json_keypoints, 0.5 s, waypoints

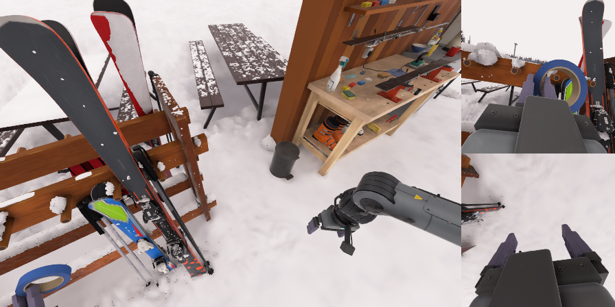R 459 -306 138, 0 0 -100, 0 -100 0, 94. L 190 599 141, 74 51 45, 57 -82 0, 21. Base. Camera 237 8 777, 65 7 -76, 10 -99 0
{"right": {"points": [459.1, -305.9, 258.2, 459.1, -248.9, 138.2, 459.0, -362.9, 138.2]}, "left": {"points": [101.8, 537.8, 87.4, 201.6, 581.9, 141.2, 178.6, 615.3, 141.2]}, "base": [0.0, 0.0, 0.000]}

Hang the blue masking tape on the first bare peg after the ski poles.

{"right": {"points": [459.8, -306.5, 258.8, 459.8, -249.5, 138.8, 459.7, -363.5, 138.9]}, "left": {"points": [102.5, 537.3, 87.4, 196.4, 589.9, 141.3, 185.0, 606.4, 141.2]}, "base": [-35.7, 71.6, 0.019]}
